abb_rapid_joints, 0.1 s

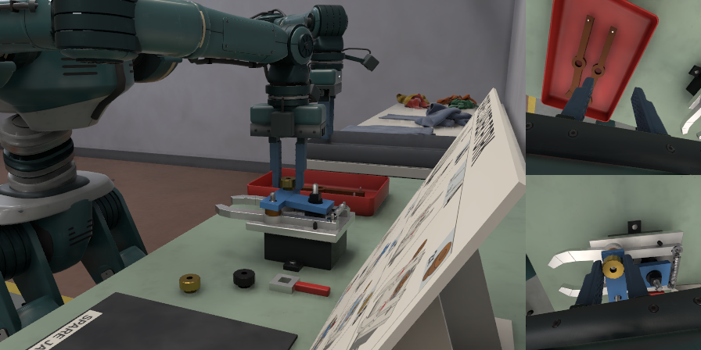R joints 90 10 -95 83 -89 85 156, 465 19 104, 0 0 -100, 99 12 0, 26. L joints 96 52 -93 103 -86 90 -121, 460 242 153, 0 0 -100, 14 -99 0, 51. Torso joints 426. Base. Camera 727 -672 294, -40 89 -24, 91 40 -2
T_ROB_R: MoveAbsJ [90.3,9.7,-94.9,82.8,-89.0,85.2,156.3], vmax, fine, tool0;
T_ROB_R: g_MoveTo 26.3;
T_ROB_L: MoveAbsJ [95.7,52.3,-93.2,103.1,-86.4,90.4,-121.5], vmax, fine, tool0;
T_ROB_L: g_MoveTo 51.2;
Set_torso [426.3];
Set_base [0.0,0.0,0.0];

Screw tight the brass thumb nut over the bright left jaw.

T_ROB_R: MoveAbsJ [90.3,9.5,-94.9,82.6,-89.0,85.2,156.3], vmax, fine, tool0;
T_ROB_R: g_MoveTo 16.5;
Set_base [0.0,-0.1,0.0];
